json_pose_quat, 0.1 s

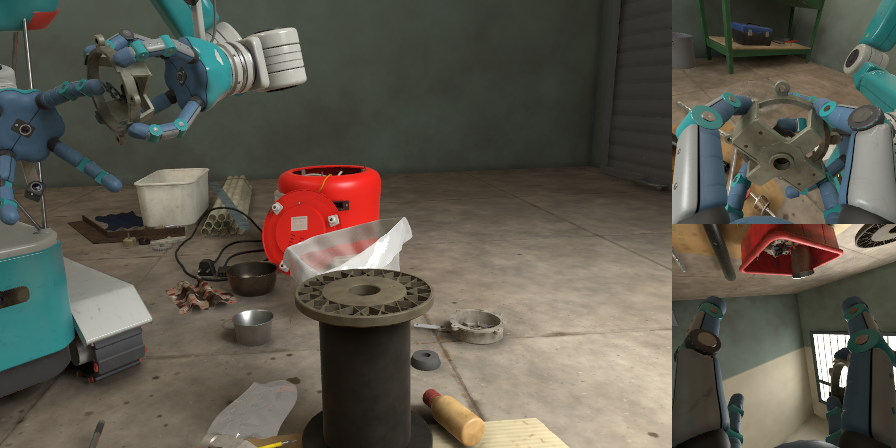R 424 41 367, 96 -6 -27, 26 56 79, 126, tips 0 -73 123, 72 0 123, 0 76 122, -72 0 123. L 446 103 425, -5 -99 -15, -59 -9 80, 78, tips 0 44 123, 46 0 123, 0 -48 123, -46 0 123. Camera 989 -177 413, -65 72 -23, 75 66 -3
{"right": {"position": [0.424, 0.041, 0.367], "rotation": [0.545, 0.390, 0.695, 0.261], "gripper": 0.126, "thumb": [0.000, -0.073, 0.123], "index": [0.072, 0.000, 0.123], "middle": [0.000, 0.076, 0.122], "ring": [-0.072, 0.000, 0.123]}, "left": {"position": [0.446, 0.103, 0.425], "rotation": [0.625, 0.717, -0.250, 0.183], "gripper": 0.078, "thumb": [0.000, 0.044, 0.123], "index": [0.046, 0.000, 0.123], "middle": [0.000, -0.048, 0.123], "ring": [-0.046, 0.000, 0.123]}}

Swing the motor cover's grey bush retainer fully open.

{"right": {"position": [0.422, 0.036, 0.359], "rotation": [0.543, 0.384, 0.704, 0.249], "gripper": 0.121, "middle": [0.000, 0.030, 0.128]}, "left": {"position": [0.451, 0.106, 0.434], "rotation": [0.629, 0.711, -0.248, 0.192], "gripper": 0.064, "thumb": [0.000, 0.007, 0.108], "index": [-0.006, -0.001, 0.097], "middle": [-0.003, 0.006, 0.097], "ring": [0.008, -0.001, 0.097]}}
